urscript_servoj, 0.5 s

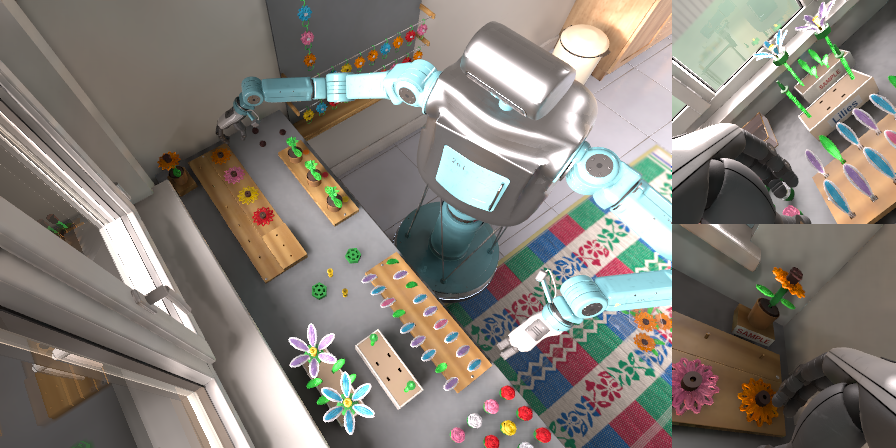R joints 6 56 37 66 42 -62 7, 378 -764 101, 0 0 -100, 68 -73 0, 39, tips 15 20 124, 24 74 125, 6 74 125. L joints 78 81 -71 128 63 -58 39, 470 312 202, 0 0 -100, -97 25 0, 28, tips 15 -25 124, 24 -68 126, 6 -68 125. Torso joints 229. Base. Camera 884 138 1248, -35 -31 -88, -62 79 -3
servoj([0.1028, 0.9792, 0.6452, 1.1519, 0.7376, -1.0882, 0.1286]) # right
rq_move(152) # right
set_thumb([0.015, 0.020, 0.124]) # right
set_index([0.024, 0.074, 0.125]) # right
set_middle([0.006, 0.074, 0.125]) # right
servoj([1.3594, 1.4187, -1.2403, 2.2391, 1.0921, -1.0155, 0.6772]) # left
rq_move(181) # left
set_thumb([0.015, -0.025, 0.124]) # left
set_index([0.024, -0.068, 0.126]) # left
set_middle([0.006, -0.068, 0.125]) # left
set_torso([0.229])
set_base([0.000, 0.000, 0.0000])

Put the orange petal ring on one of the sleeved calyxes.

servoj([0.0930, 0.9769, 0.6548, 1.1645, 0.7365, -1.0934, 0.1322]) # right
rq_move(153) # right
set_middle([0.007, 0.074, 0.125]) # right
servoj([1.3585, 1.4253, -1.2405, 2.2420, 1.0937, -1.0107, 0.6755]) # left
rq_move(182) # left
set_thumb([0.015, -0.025, 0.125]) # left
set_base([0.057, -0.051, 0.0000])
